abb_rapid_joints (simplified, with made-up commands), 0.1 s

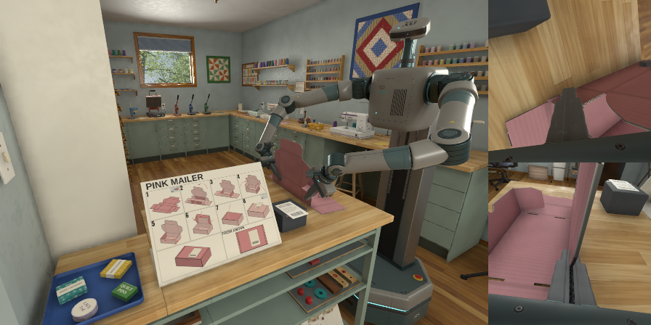R joints 77 44 -133 69 -164 -54 44, 617 -231 49, 6 90 -42, 100 -7 -1, 2. L joints 65 29 -87 78 -78 51 31, 646 27 50, -4 -61 -79, -7 -79 61, 0. Torso joints 818. Base. Camera 1345 822 544, -41 -86 -30, -90 44 -1
T_ROB_R: MoveAbsJ [77.2,43.7,-132.7,68.6,-163.9,-54.1,43.9], v10, fine, tool0;
T_ROB_R: g_MoveTo 2.4;
T_ROB_L: MoveAbsJ [64.6,29.1,-87.1,78.2,-77.9,51.1,31.2], v10, fine, tool0;
T_ROB_L: g_MoveTo 0.0;
Set_torso [818.0];
Set_base [0.0,0.0,0.0];

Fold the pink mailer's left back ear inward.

T_ROB_R: MoveAbsJ [76.9,43.7,-132.5,68.4,-163.8,-54.1,43.5], v20, fine, tool0;
T_ROB_R: g_MoveTo 0.3;
T_ROB_L: MoveAbsJ [62.7,33.6,-89.3,90.5,-87.3,42.0,38.7], v500, fine, tool0;
Set_base [0.1,0.0,0.0];
